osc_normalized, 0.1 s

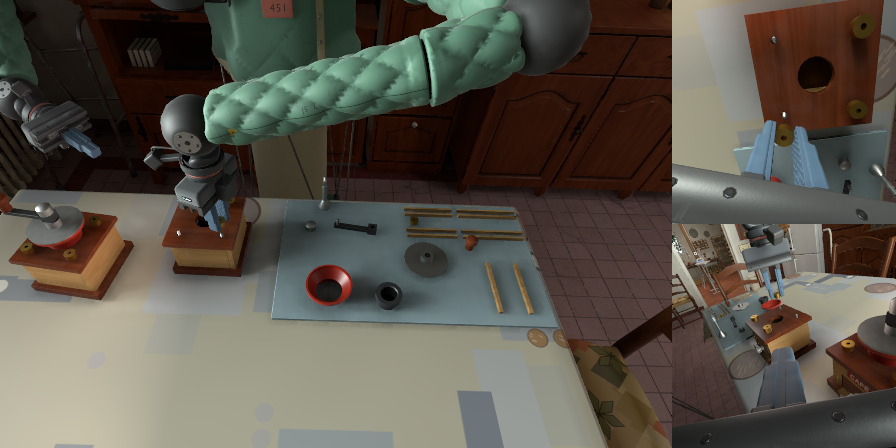R 324 -471 183, 70 68 -22, 70 -72 0, 0. L 542 -240 150, 0 0 -100, -80 60 0, 18. Base. Camera 1078 -176 716, -63 19 -75, 26 97 3

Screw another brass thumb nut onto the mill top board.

[0.000, 0.000, 0.000, 0.000, 0.000, 0.000, 1.00, -0.004, -0.005, 0.001, -0.001, -0.006, 0.007, 0.84, 0.000, 0.000, 0.000]
